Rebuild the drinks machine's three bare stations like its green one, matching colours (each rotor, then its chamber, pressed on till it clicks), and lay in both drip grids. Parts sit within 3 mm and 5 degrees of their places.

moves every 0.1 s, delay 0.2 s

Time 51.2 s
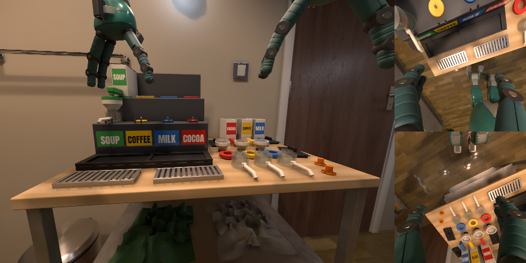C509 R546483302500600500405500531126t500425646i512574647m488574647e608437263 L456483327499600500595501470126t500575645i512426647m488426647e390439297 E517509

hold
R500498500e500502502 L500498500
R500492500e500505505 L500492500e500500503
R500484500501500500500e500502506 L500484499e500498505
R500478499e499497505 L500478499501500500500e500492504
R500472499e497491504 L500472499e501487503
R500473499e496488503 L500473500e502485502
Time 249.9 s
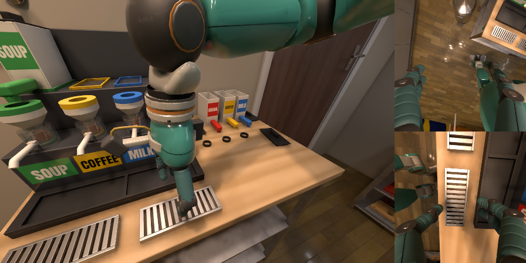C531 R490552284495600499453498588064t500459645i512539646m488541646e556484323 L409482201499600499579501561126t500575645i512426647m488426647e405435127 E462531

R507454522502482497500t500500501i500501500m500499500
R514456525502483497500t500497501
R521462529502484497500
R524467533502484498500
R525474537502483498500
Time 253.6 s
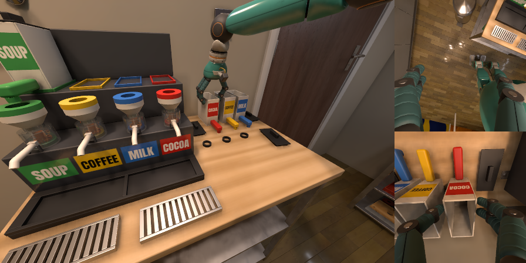C531 R517544381493598520406500467059t500462646i512537646m488537646e577472323 L409482201499600499579501561126t500575645i512426647m488426647e405435127 E462531

Rt500505500i500495500m500495500
Rt500501500i500500501m500499500
Rt500508498i500495499m500495499
Rt500516496i500489498m500489498
Rt500521494i500484496m500485497
Rm500485497
Rt500520495i500483497m500483497
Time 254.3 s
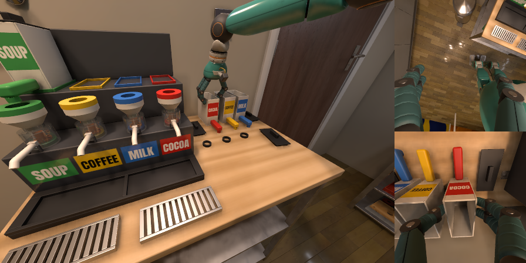C531 R517544381493598520406500467048t500467645i512533646m488533646e577472323 L409482201499600499579501561126t500575645i512426647m488426647e405435127 E462531

hold
Rm500484497
hold
R500498500
R499491497
R496481494
R493468487e504481500
R489459479
R488453475
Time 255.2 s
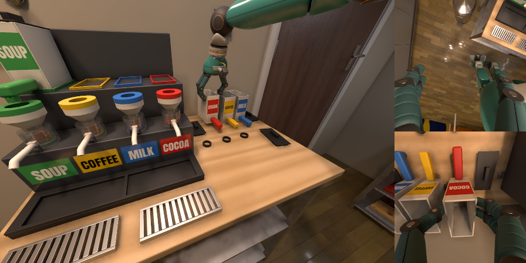C531 R516538379493598519406500467048t500467645i512533647m488533646e578471323 L409482201499600499579501561126t500575645i512426647m488426647e405435127 E462531

R487451474
R487450474
R487451474
R487451474
R487451474
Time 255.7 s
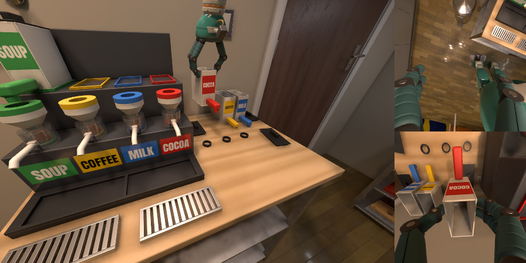C531 R508510365493598520406500467048t500467645i512533647m488533646e580457322 L409482201499600499579501561126t500575645i512426647m488426647e405435127 E462531

R484453472e490479499
R480457471
R472465472
R463475475
R456488484500499500500
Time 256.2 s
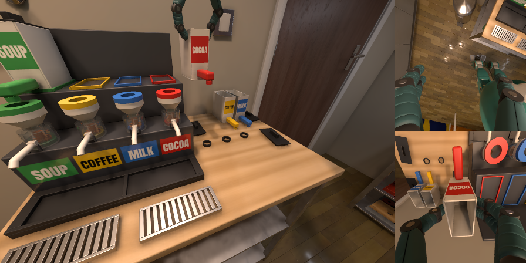C531 R498487350493598520406500467048t500467645i512533647m488533646e572448322 L409482201499600499579501561126t500575645i512426647m488426647e405435127 E462531

R454499492
R463505498
R475505500500500500500
R489503501
hold
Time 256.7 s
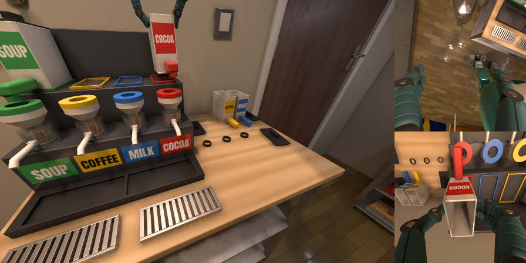C531 R477485353493598519406500465048t500467645i512533647m488533646e552447331 L409481208499600499579501562126t500575645i512426647m488426647e405434134 E462531

hold
R500500500
hold
hold
hold
R502501500501500505500
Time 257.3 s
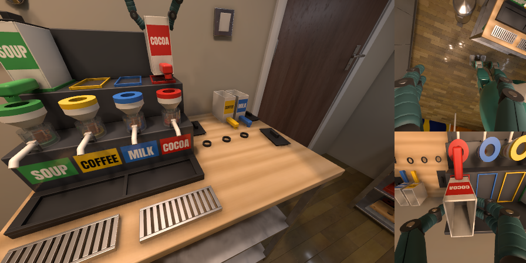C531 R477486346493598519406500466048t500467645i512533647m488533646e552448323 L409482201499600499579501561126t500575645i512426647m488426647e405435127 E462531

R503503500502501509500
R505505500502501510500
R506506499502500508500
R504506498
R502504498
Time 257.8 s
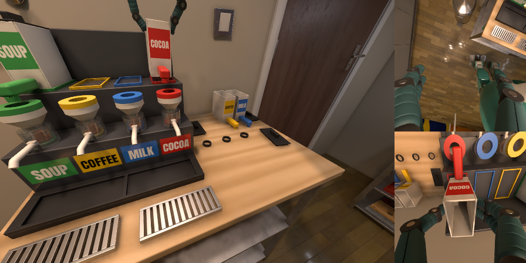C531 R479488346481596522406489466048t500467645i512533647m488533646e561451324 L409482201499600499579501561126t500575645i512426647m488426647e405435127 E462531

R502502497
R504501496
R506500496
R506500498
R501501500499500497500
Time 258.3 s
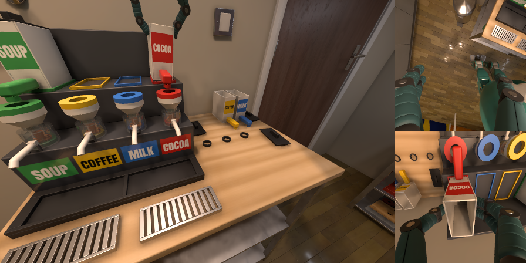C531 R480489344480595523407489466048t500467645i512533647m488533646e563451324 L409482201499600499579501561126t500575645i512426647m488426647e405434127 E462531

R495502502498500494500e485495500
R492503502498500492500
R492503502499500492500
R493503502499500495500
R495501501500500497500
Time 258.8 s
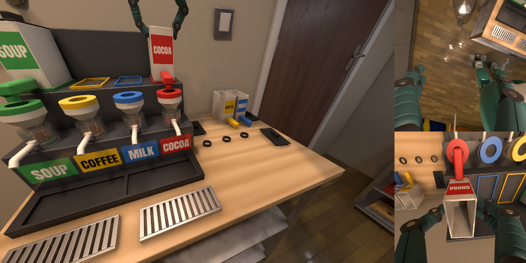C531 R478490345489597520406497466048t500467645i512533647m488533646e557450324 L409482201499600499579501561126t500575645i512426647m488426647e405434127 E462531

hold
R499500500
hold
hold
R500500500t500515496i500487497m500488497
